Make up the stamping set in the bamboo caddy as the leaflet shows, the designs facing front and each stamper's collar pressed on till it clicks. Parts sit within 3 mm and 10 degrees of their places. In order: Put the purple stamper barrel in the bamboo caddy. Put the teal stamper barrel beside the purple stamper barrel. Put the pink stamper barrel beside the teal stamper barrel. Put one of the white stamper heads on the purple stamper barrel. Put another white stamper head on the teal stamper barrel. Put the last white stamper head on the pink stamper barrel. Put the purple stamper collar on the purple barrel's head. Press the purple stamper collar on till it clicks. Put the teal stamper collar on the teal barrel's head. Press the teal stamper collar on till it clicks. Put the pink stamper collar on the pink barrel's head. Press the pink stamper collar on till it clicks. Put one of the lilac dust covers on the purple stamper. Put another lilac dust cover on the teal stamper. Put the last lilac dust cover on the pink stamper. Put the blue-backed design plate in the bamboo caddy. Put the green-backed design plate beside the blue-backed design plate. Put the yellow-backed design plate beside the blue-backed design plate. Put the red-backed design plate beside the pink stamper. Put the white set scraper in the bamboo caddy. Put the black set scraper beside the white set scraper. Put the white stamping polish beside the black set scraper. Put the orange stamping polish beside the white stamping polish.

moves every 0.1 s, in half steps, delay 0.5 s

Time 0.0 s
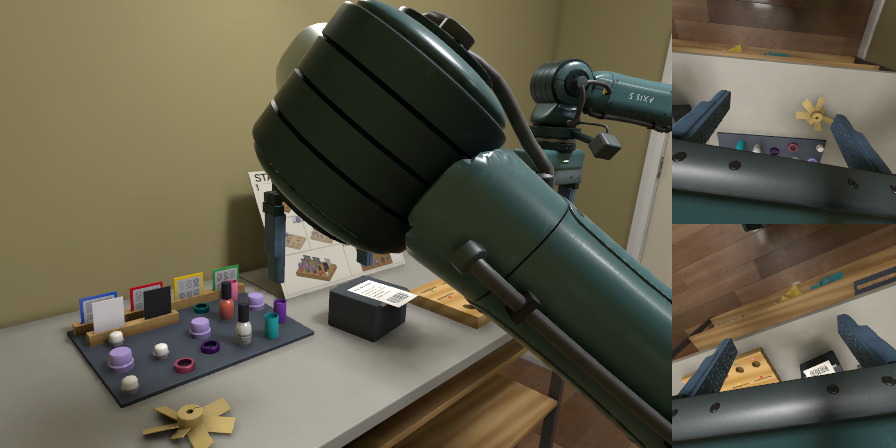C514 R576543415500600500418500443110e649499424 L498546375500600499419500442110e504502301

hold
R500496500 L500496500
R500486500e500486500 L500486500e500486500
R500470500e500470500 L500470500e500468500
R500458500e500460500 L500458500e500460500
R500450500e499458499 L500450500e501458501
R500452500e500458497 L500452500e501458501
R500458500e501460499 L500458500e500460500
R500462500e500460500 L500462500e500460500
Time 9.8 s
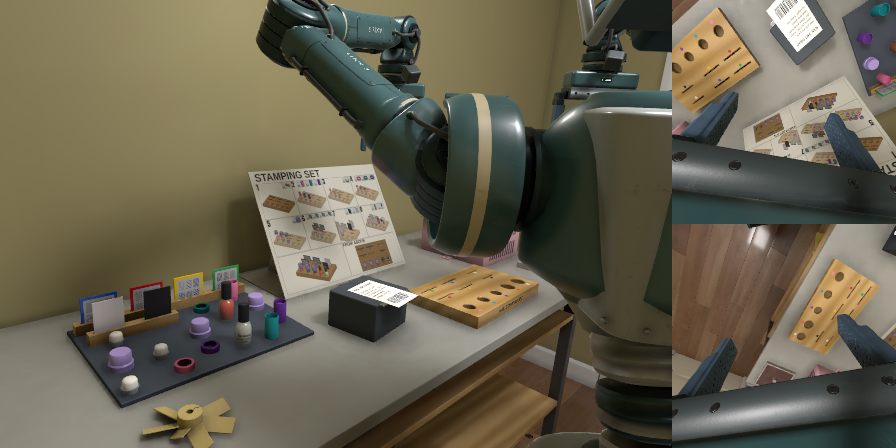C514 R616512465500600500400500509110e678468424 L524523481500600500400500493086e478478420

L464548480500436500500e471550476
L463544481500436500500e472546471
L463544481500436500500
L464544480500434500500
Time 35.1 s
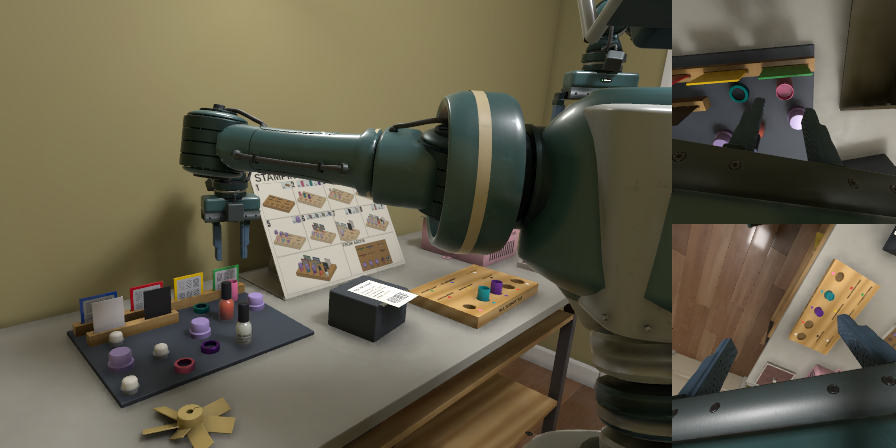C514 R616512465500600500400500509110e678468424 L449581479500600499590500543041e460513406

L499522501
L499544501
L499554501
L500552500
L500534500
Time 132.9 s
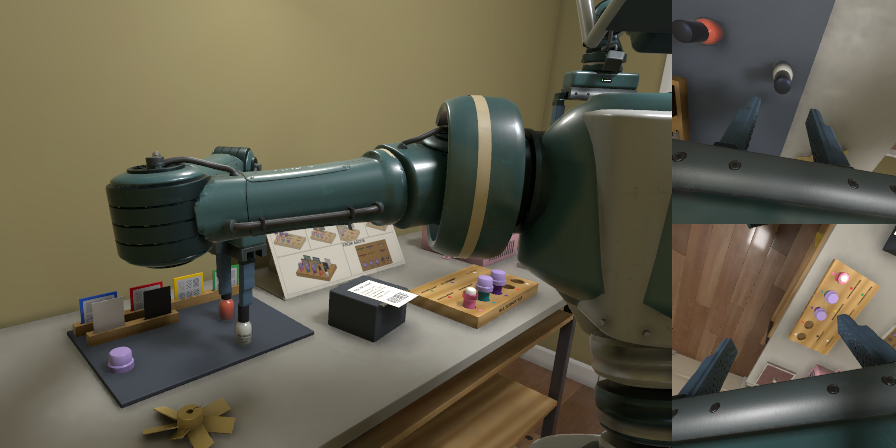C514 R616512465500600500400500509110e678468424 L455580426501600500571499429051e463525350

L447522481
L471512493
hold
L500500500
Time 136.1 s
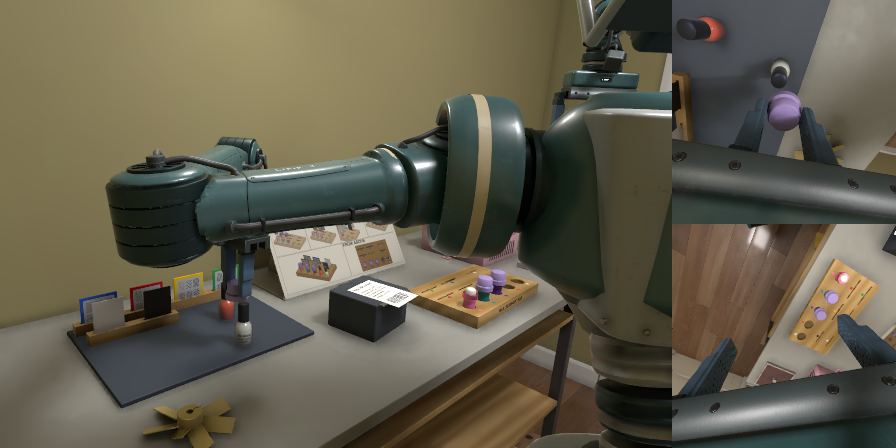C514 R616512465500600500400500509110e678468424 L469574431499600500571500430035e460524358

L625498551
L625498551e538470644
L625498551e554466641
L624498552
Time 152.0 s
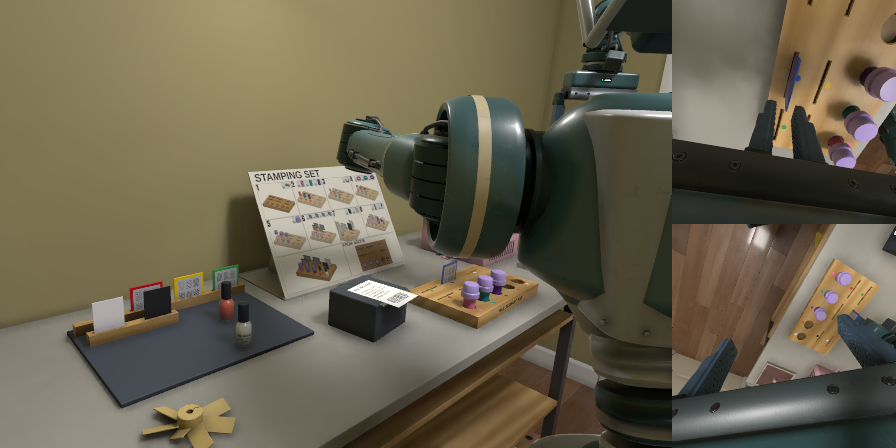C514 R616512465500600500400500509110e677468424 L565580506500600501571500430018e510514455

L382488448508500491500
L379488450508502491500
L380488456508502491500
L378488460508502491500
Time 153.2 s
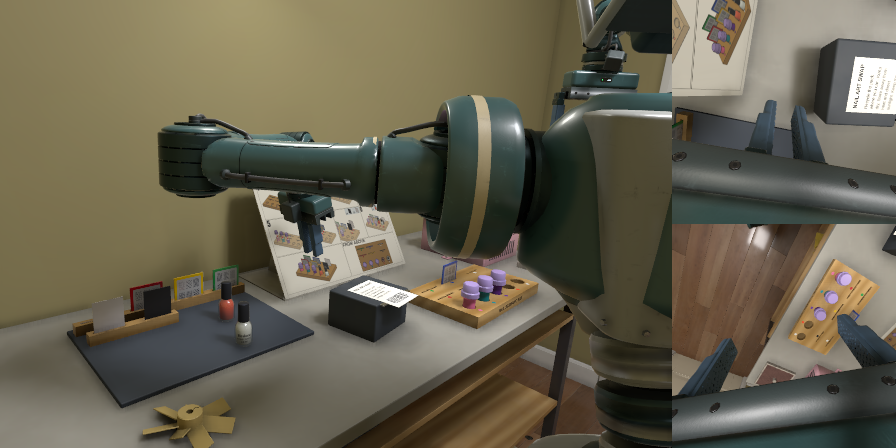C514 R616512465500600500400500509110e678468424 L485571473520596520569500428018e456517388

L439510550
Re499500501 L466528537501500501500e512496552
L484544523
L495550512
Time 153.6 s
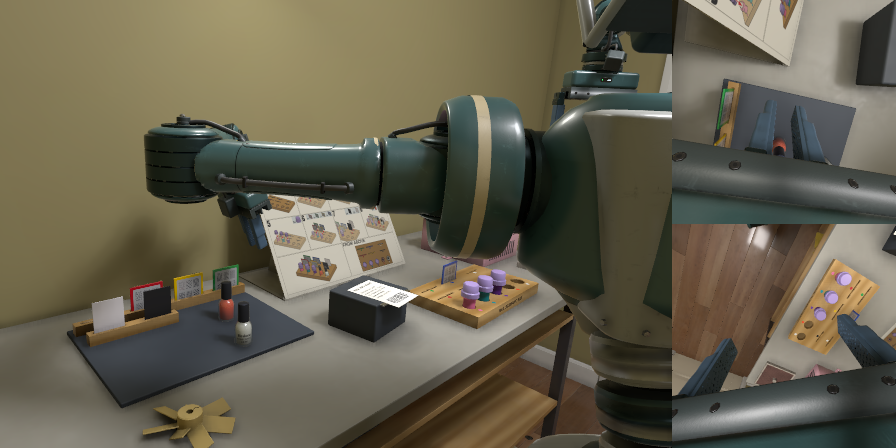C514 R616512465500600500400500509110e678468424 L461569475526594524569500428018e456517387

L500550503
L500528500
hold
hold
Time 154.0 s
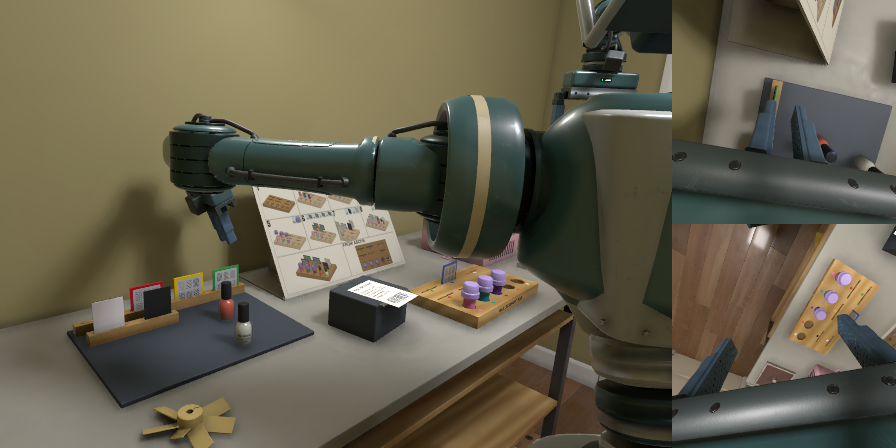C514 R616512465500600500400500509110e678468424 L446573485528593526569500427018e459516402

hold
L501520501
L501540501
L501546501
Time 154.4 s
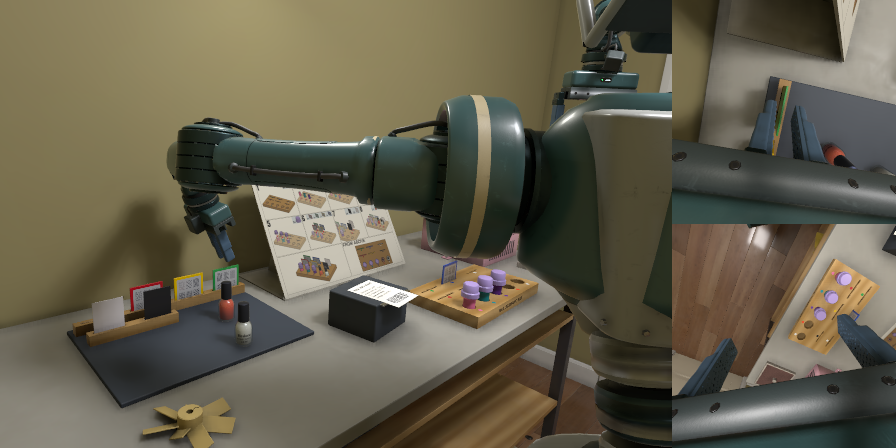C514 R616512465500600500400500509110e678468424 L445580486527593526569500427018e459517403

L501540501
L500526500
L500510500500500500482
hold
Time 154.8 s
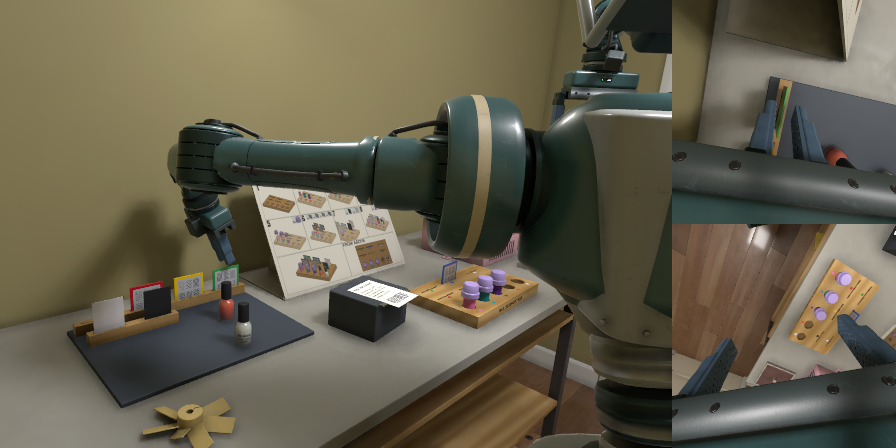C514 R616512465500600500400500509110e678468424 L445585486527593526569500427018e459518404

L500500500
hold
hold
hold
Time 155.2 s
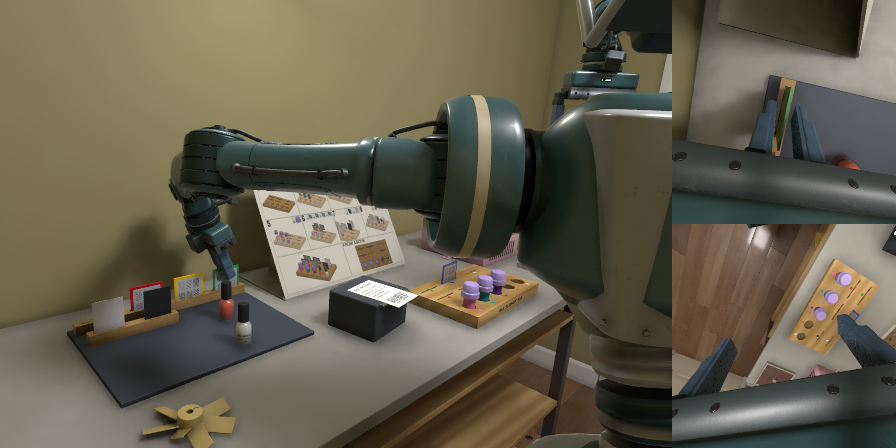C514 R616512465500600500400500509110e678468424 L445591486527593526569500427016e460519405

L500496500
L500476500
L500450500
L501424499
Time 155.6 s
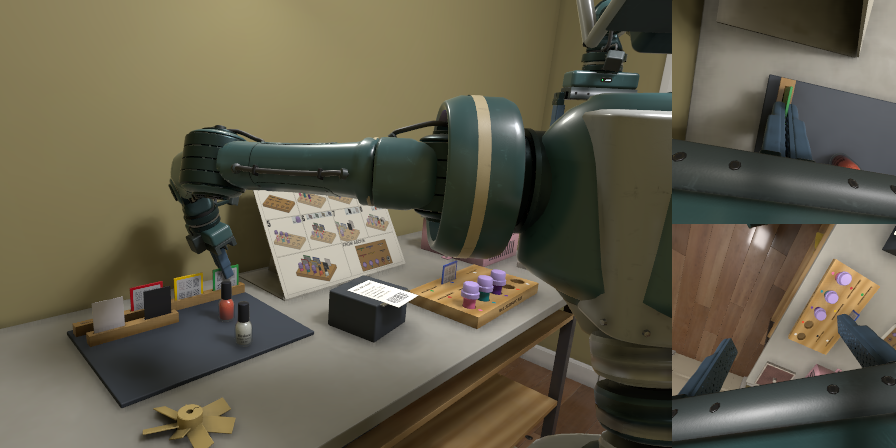C514 R616512465500600500400500509110e678468424 L446591486527593526568500427001e460519406

L503412497
L507424493
L516446485
L540472472
L565486462
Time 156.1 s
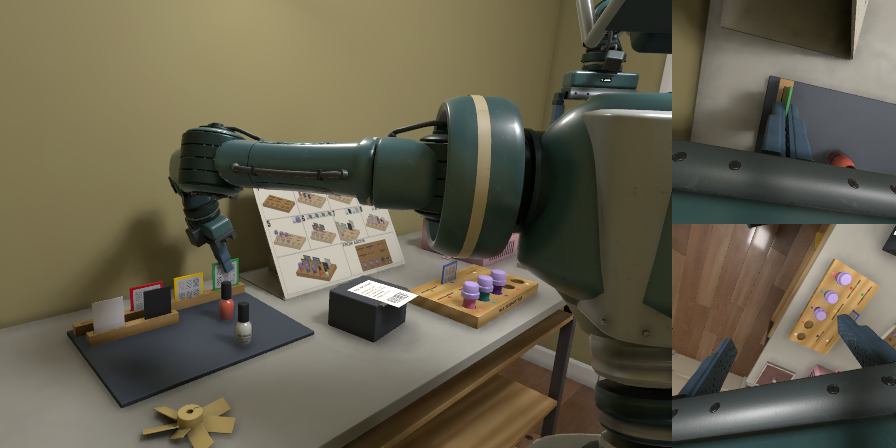C514 R616512465500600500400500509110e678468424 L446583486527593526569500427001e459518403

L594492464
L614494475
L625498486500498500500
L629496497
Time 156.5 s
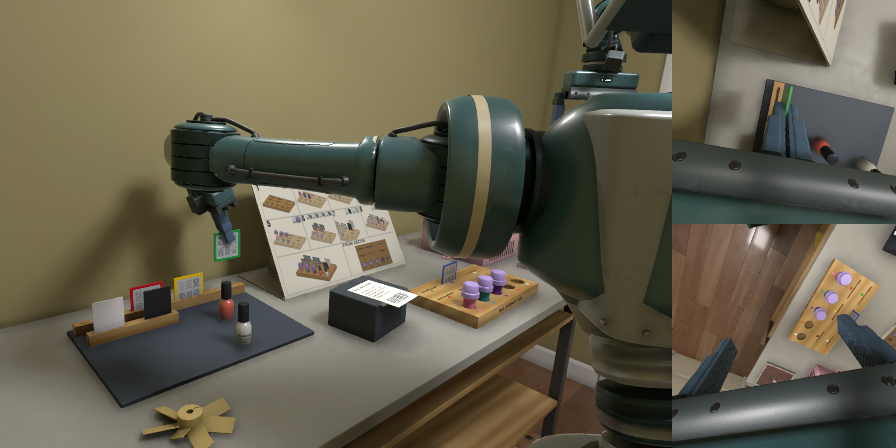C514 R616512465500600500400500509110e677468424 L449568484527593526569500427001e457516396

L626496508
L628496515
L628496521500498497500
Re500500500 L627496525e517488573
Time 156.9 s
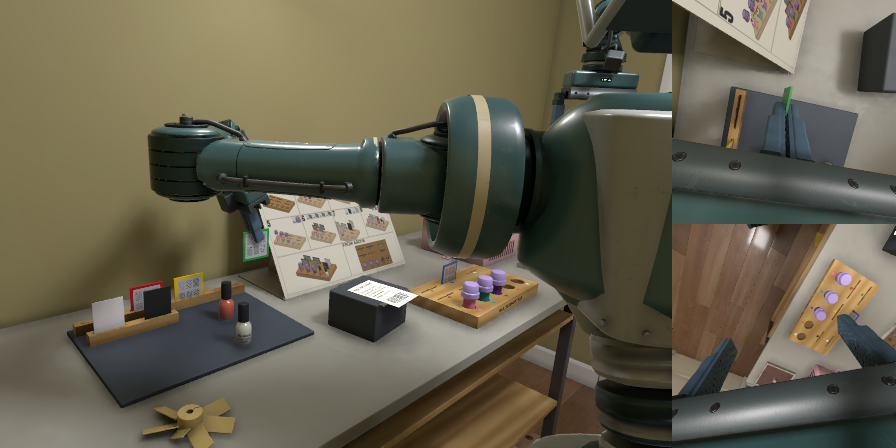C514 R616512465500600500400500509110e677468424 L470567477527593526569501428001e456517387

L626496530e523484584
L621496531e533484591
L617506530499498499500e540488592
L607512532e545488586
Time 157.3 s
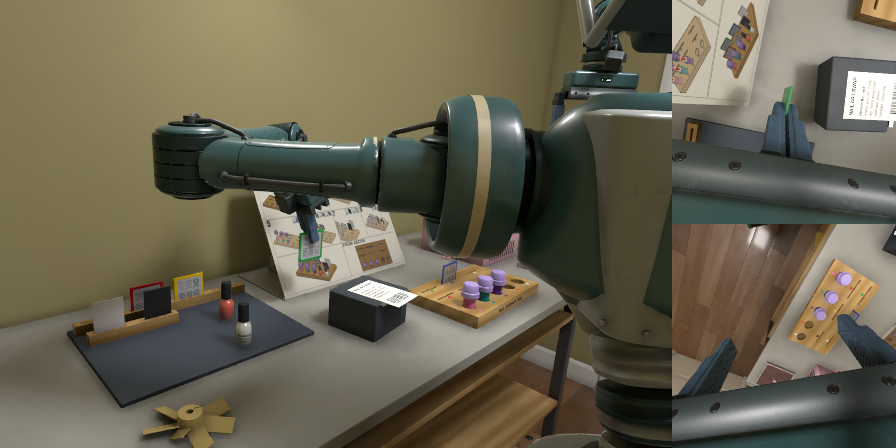C514 R616512465500600500400500509110e677468424 L495566478526593526569501428001e457516392

L604532532e552494584
L599550532
L587556529
L573554524
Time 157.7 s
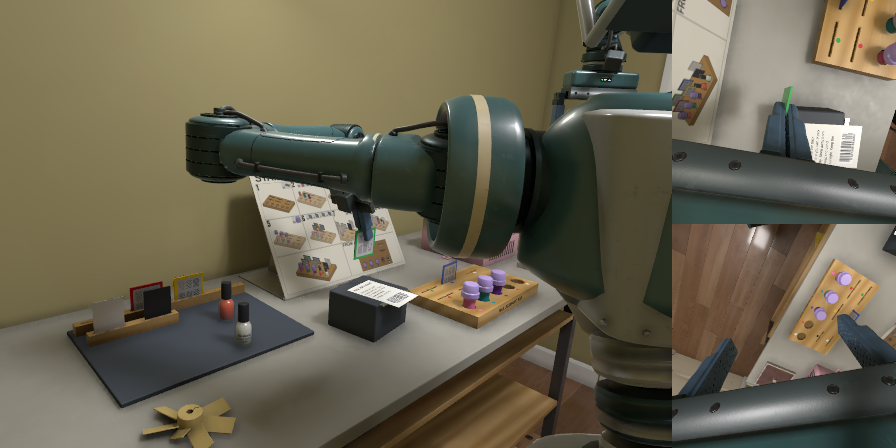C514 R616512465500600500400500509110e678468424 L526566485526593526570500429001e464513415

L546550515
L523544508
L507528504
hold
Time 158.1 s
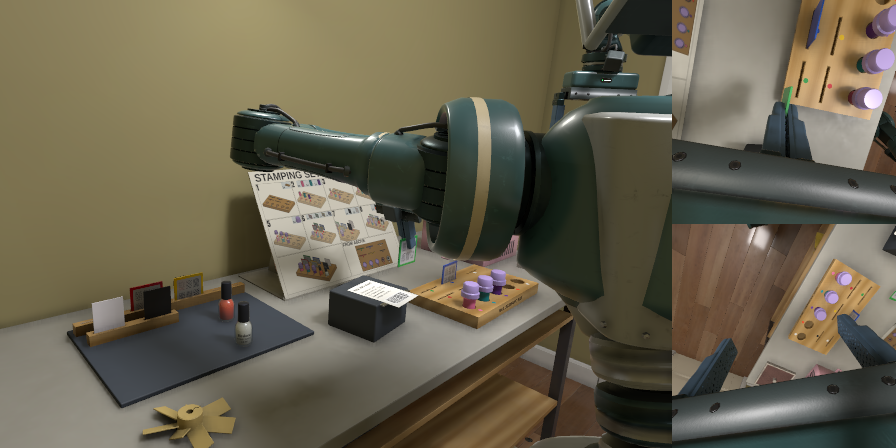C514 R616512465500600500400500509110e677469424 L548574492526593526571500429001e476513433

hold
hold
L500500500
L501504499
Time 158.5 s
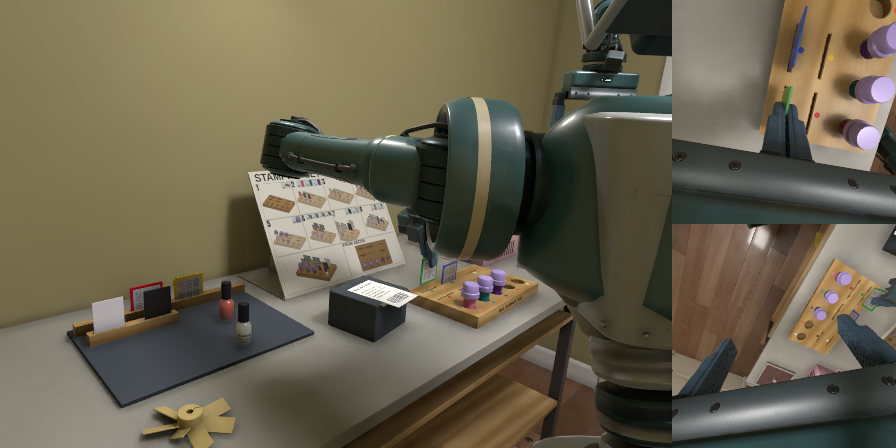C514 R616512465500600500400500509110e677468424 L557583495527593526571500429001e482517439

L501508499
L501510499
L500510500
L499512499
L499512499
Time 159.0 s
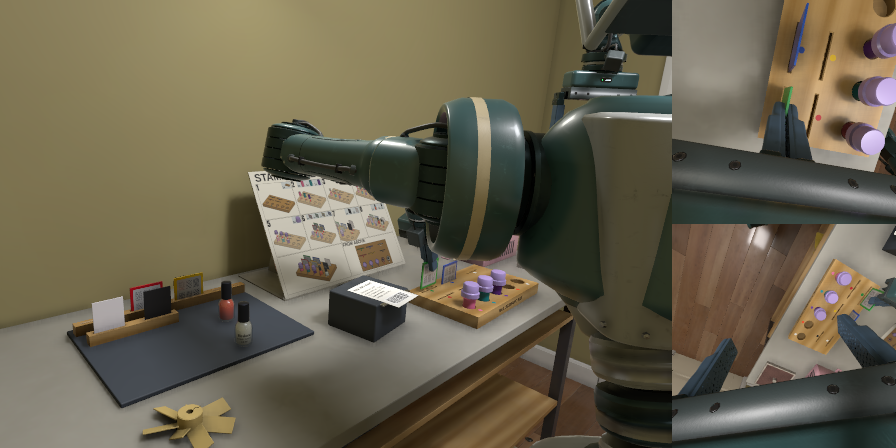C514 R616512465500600500400500509110e677469424 L557585495527593526571500429001e482517439

L500510500
L500512500
L500512500
L500510500
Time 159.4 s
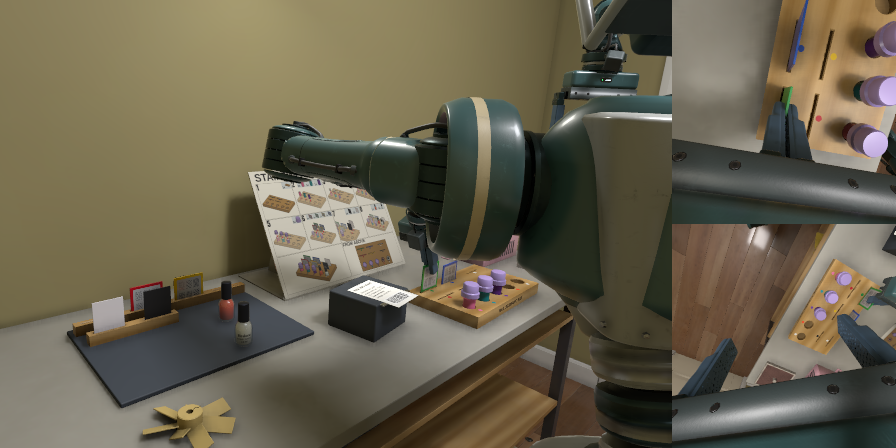C514 R616512465500600500400500509110e677469424 L558587495527593526571500429001e482518439

L500510500
hold
L500506500
hold
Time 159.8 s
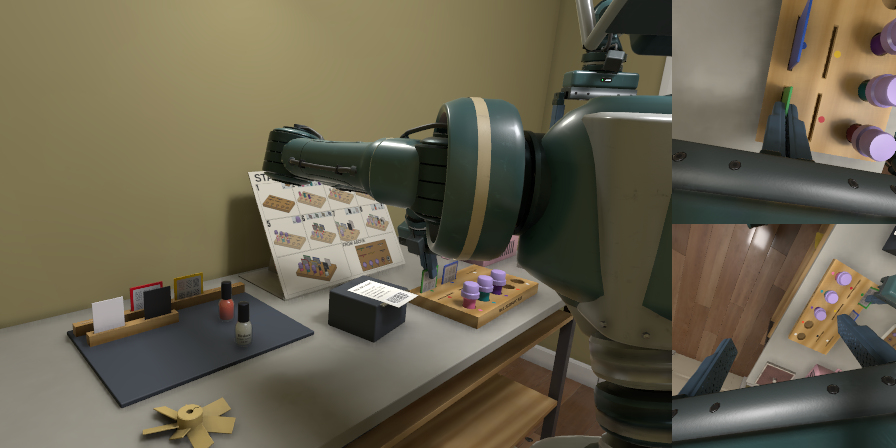C514 R616512465500600500400500509110e677469424 L557590495527593526571500429001e482520439

hold
L500500500
hold
hold
hold
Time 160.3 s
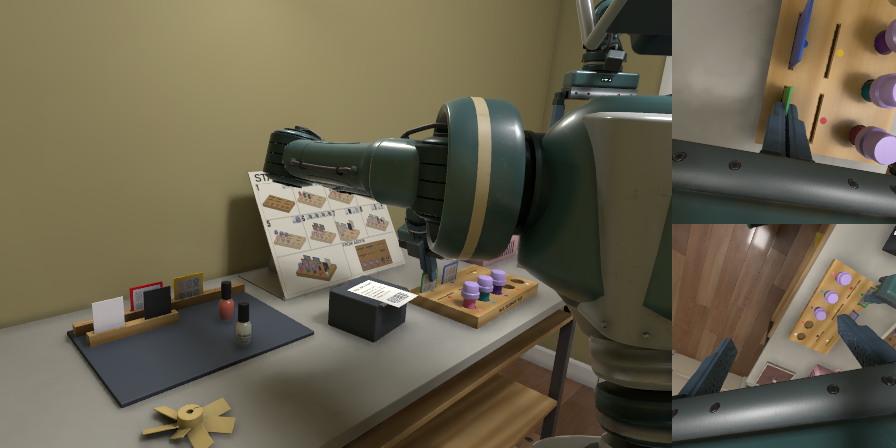C514 R616512465500600500400500509110e677468424 L558591495526593526571500429001e483520440

L500500500500500500512
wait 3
L500494500
L500472500
L496452499
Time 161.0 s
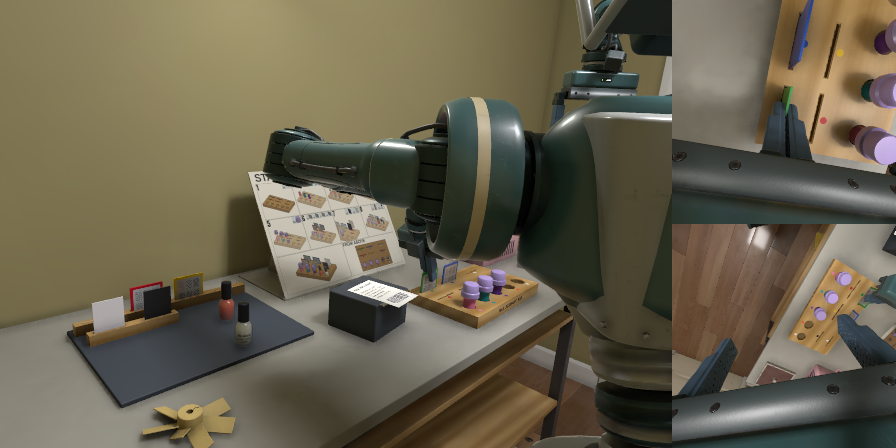C514 R616512465500600500400500509110e677469424 L557591495527593526571500429006e483520440

L483448495
L464456489500500500505
L434468480499500501500
L403476472496500504500
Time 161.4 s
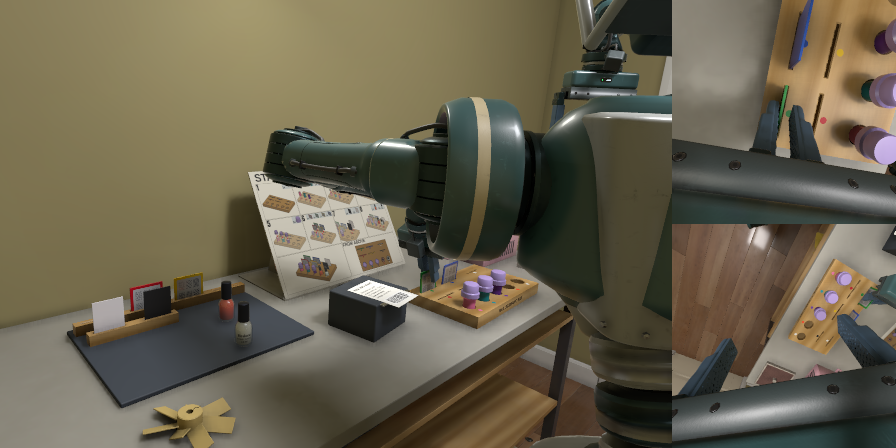C514 R616512465500600500400500509110e677469424 L557589495526593526571500429013e482519439

L386480467495500506500
L376480463493500507500
L373480463492502509500
L371480465490502510500
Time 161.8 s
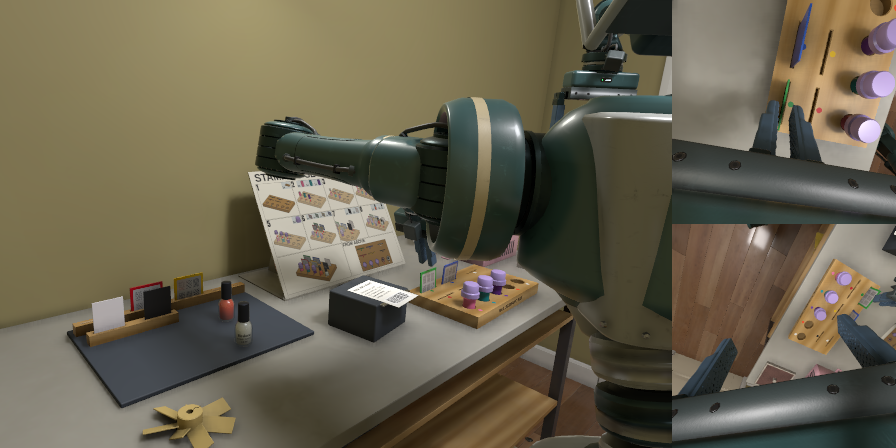C514 R616512465500600500400500509110e677469424 L552579493526593526571500429018e476516433

L370480466488500510500
L370480466488500510500
L372480468489502512500
L370478469489502512500
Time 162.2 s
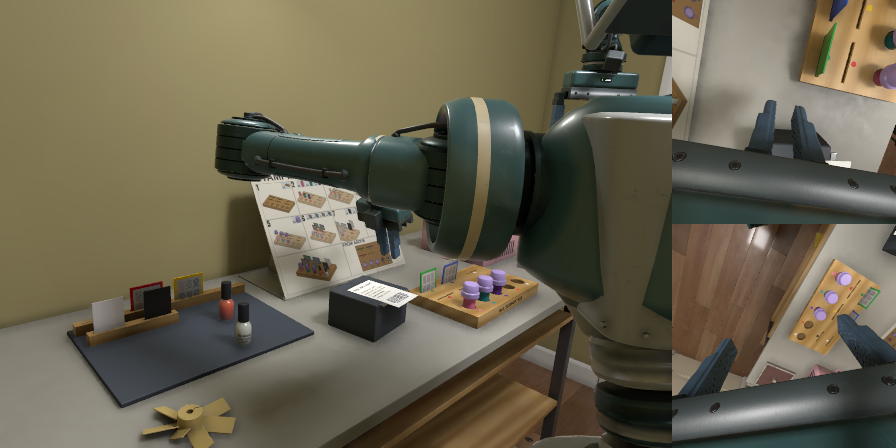C514 R616512465500600500400500509110e677469424 L526574486522595523571500429018e463515414

L369478473488500513500
L368480475489500512500
L369480476489502512500
L372480479490502510500
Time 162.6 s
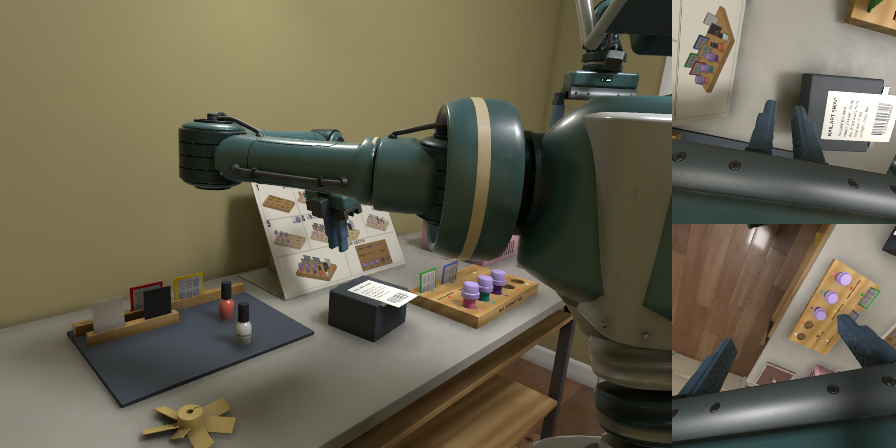C514 R616512465500600500400500509110e677469424 L498569478516598515570500429018e458516399

L379482486493500510500
L392492492495500509500
L416512499495500506500
L438538502496500504500
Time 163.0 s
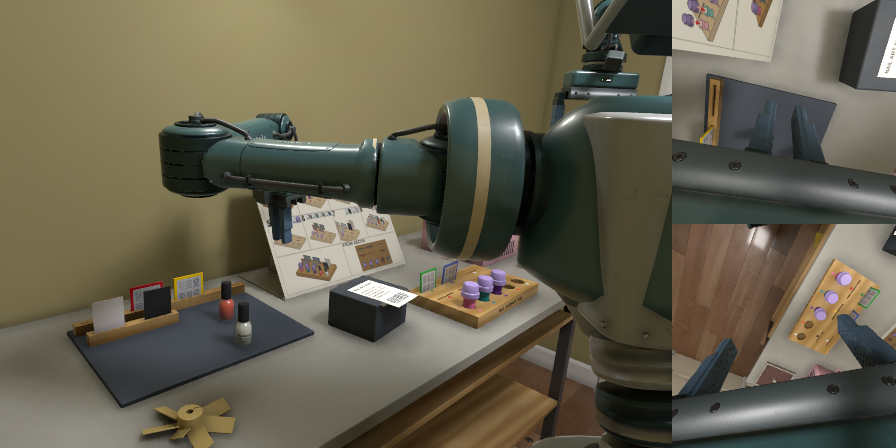C514 R616512465500600500400500509110e677469424 L469565472508599507569499428018e457517393

L442568506
Re500500500 L445584509500500503500e505500524
L458574510
L475548509
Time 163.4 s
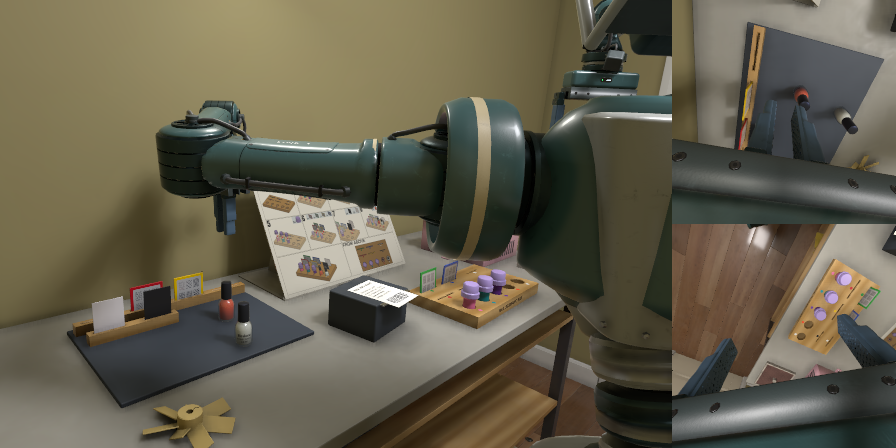C514 R616512465500600500400500509110e677469424 L444562469502600501569499427018e457516395

L490526505
hold
L500500500
hold
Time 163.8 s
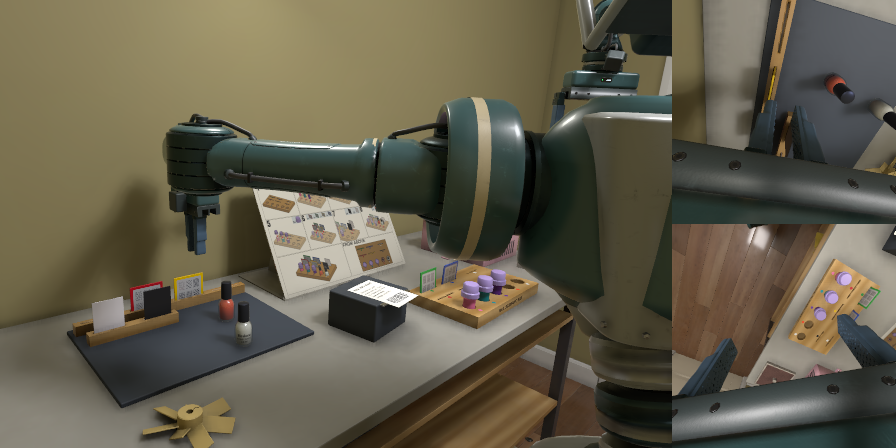C514 R616512465500600500400500509110e677468424 L431577470501600500569499427018e458517400

L500504500
L500522500
L499538501
L499542501
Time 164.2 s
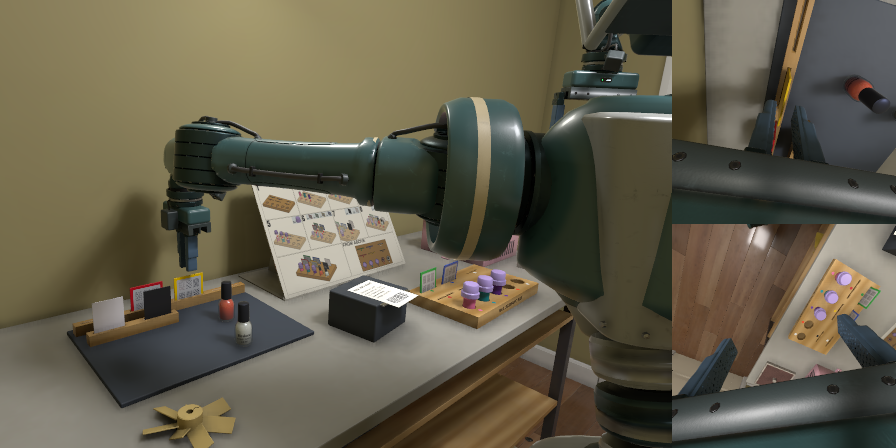C514 R616512465500600500400500509110e677468424 L429582470500600500569500427018e459517402

L500536500
L500520500
L500508500500500500482
L501502501
